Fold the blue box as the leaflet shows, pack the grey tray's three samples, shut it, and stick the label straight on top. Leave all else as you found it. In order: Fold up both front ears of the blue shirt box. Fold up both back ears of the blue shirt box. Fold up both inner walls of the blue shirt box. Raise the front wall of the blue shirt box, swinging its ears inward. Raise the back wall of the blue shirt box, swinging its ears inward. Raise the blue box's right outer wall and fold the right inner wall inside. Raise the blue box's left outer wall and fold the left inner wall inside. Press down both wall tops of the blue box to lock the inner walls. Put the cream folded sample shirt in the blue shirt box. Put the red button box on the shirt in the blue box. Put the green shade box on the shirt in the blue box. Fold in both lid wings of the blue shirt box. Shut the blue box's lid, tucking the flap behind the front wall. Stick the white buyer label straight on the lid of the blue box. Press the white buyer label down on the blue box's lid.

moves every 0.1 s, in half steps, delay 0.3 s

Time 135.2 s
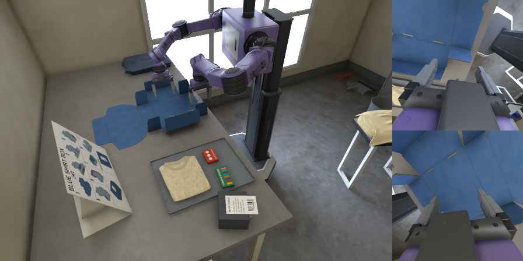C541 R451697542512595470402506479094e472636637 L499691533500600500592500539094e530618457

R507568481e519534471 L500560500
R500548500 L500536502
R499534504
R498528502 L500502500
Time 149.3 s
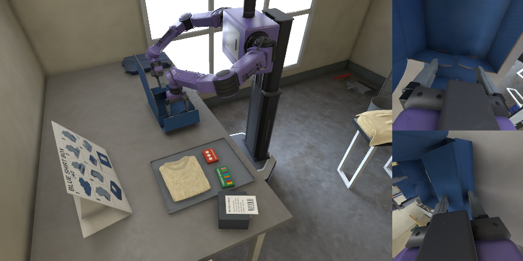C541 R442701581520587454466550580050e478627669 L467700521499600500592501539092e524623462

R481540505549504546500
R468542513513504557500e498492498 Le500510502
R468544521485502565500e516514551 Le500512502
R478544523475500565500e522530566
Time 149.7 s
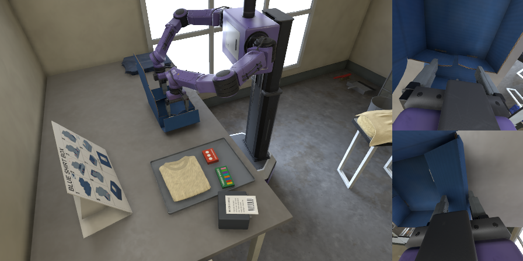C541 R442706579499600495461505592050e472617653 L467700521498600500592501539092e524623462

R489532516480498547500
hold
hold
hold
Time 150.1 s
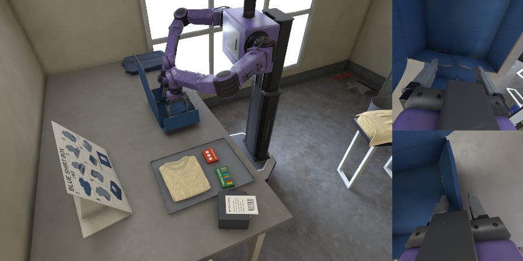C541 R438712582464592485461500592050e474620661 L467700521499600500592501539092e524624462

R495508503
R495508503502500500460
R495510503502500498460
R491510505502502500466
